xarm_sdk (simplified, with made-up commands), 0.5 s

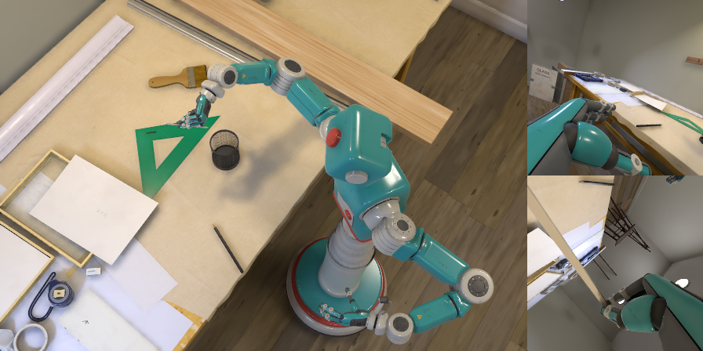R 418 -305 260, 97 -9 -22, 7 99 -8, 0, tips 9 27 82, 11 34 83, 4 29 43, -6 28 38, -14 27 35. L 227 220 127, 18 -95 -25, -98 -16 -11, 63, tips 10 8 81, 14 -69 82, 3 -70 83, -8 -70 80, -19 -69 68. Camera 527 479 1510, -18 -41 -90, -92 39 0
right.set_servo_cartesian([417.5, -305.2, 259.9, -160.5, 76.6, -165.2])
right.set_gripper_position(0)
right.move_thumb(9.4, 27.4, 82.0)
right.move_index(10.9, 34.1, 83.0)
right.move_middle(4.2, 28.9, 42.9)
right.move_ring(-6.3, 28.2, 37.9)
right.move_little(-14.1, 27.4, 34.8)
left.set_servo_cartesian([226.9, 220.1, 126.9, -156.1, -74.4, -103.9])
left.set_gripper_position(850)
left.move_thumb(10.0, 7.6, 81.3)
left.move_index(13.9, -69.4, 82.1)
left.move_middle(2.6, -69.7, 82.7)
left.move_ring(-8.3, -70.2, 80.2)
left.move_little(-18.6, -68.7, 67.6)

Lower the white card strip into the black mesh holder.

right.set_servo_cartesian([371.0, -277.2, 248.3, -140.7, 78.9, -141.8])
right.move_thumb(12.1, 37.1, 78.2)
right.move_index(12.2, 25.2, 80.0)
right.move_middle(4.2, 28.9, 43.3)
right.move_ring(-6.3, 28.3, 37.7)
right.move_little(-13.9, 27.5, 34.9)
left.set_servo_cartesian([226.8, 220.4, 126.9, -156.1, -74.4, -103.9])
